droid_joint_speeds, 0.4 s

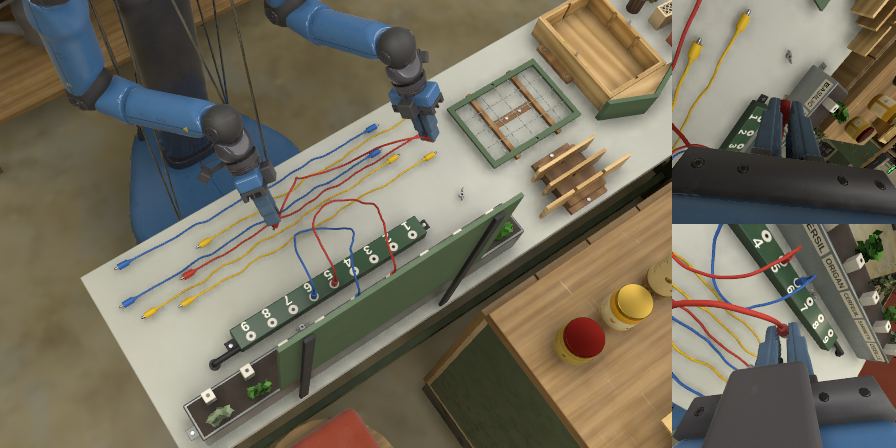R joints -32 -9 122 -19 -74 -34, 471 -53 158, 67 6 -74, 68 -44 58, 12. L joints 14 -3 125 0 -89 -75, 497 320 184, 53 13 -84, 72 44 53, 12. Torso joints 757. Base. Camera 997 -348 1620, -28 25 -93, 56 83 6

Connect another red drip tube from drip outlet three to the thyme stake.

[-0.20, 0.43, -0.30, 0.08, -0.13, 0.63, 1.00, 0.05, 0.36, -0.17, 0.34, -0.20, 0.54, 1.00, 0.000, 0.000, 0.000, 0.000]
